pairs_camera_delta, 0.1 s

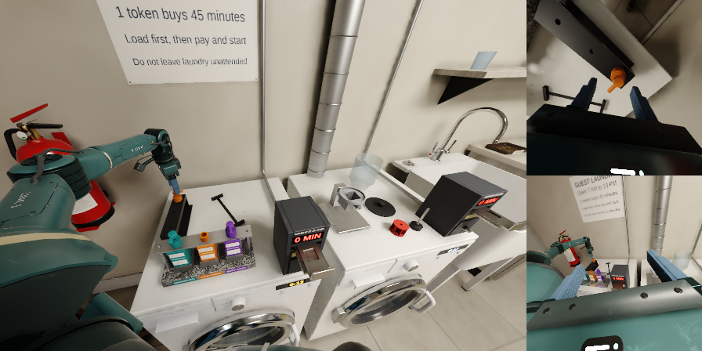R 312 40 39, -48 -44 76, 87 -32 36, 110. L -362 45 713, 0 83 56, -64 -43 64, 60. Base. Head 25 34. Camera 591, 0 -83 -57

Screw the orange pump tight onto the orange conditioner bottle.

R: position x=+0 y=+0 z=+0 | L: position x=-4 y=+1 z=+7 rotation rx=+0.0 ry=-4.1 rz=-2.8 | base forward=+0 left=+0 turn_left=+0.0 | head pan=-0.1 tilt=+0.0
